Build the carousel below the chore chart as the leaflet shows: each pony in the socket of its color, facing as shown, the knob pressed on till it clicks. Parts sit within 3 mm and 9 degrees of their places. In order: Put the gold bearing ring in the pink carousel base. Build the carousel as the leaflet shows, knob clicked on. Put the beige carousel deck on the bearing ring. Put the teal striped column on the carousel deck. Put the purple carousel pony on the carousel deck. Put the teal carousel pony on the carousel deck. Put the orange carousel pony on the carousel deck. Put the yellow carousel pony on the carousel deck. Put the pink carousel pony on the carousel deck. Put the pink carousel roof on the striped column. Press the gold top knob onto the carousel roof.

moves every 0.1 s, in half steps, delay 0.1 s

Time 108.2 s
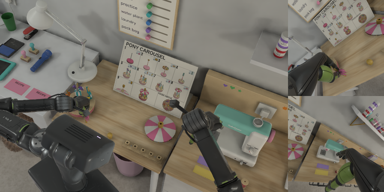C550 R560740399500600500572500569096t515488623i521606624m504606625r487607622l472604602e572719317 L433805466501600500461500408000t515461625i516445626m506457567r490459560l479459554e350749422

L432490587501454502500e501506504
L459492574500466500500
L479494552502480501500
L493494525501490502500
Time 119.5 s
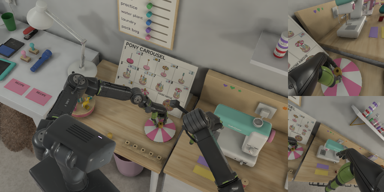C550 R561740399500600500572500569096t515488623i521606624m504606625r487607622l472604602e571719316 L530828466513593467407500463012t515473624i515436625m506456571r490460564l479461557e433752462

Lt501488497i502512497m500500497r500500497l501499497
Lm500500497
Lm500500497r500500497l500500498
L499494498m500500497r500500497l500500498
L499482498
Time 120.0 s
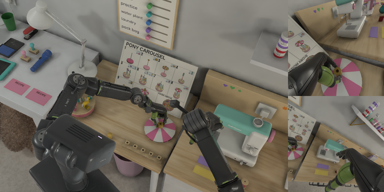C550 R561740399500600500572500569096t515488623i521606624m504606625r487607622l472604602e571719316 L530828466513593467407500463012t516474624i515437626m506456568r490460561l479460554e433752462

L494466500m500500497r500499497l500499498
L473452509e473470507
L447446521
L421440530m500499498r500499499l500499499
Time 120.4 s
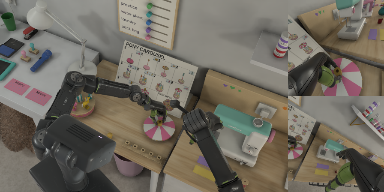C550 R561740399500600500572500569096t515488623i521606624m504606625r487607622l472604602e571719316 L527822467513593467407500463012t515474624i515437626m507456565r490459558l478460552e429748463

L406440534
L402436539
L400436539r500499499e408482489
L400434539e416480481
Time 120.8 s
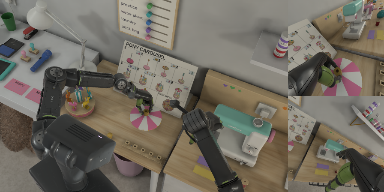C550 R560740400500600500572500569096t515488623i521606624m504606625r487607622l472604602e571719316 L508809475514594467407500463013t515474624i515437626m507455563r490459557l478459551e409743463

L400434539
L403436538
L400436539
L400436539
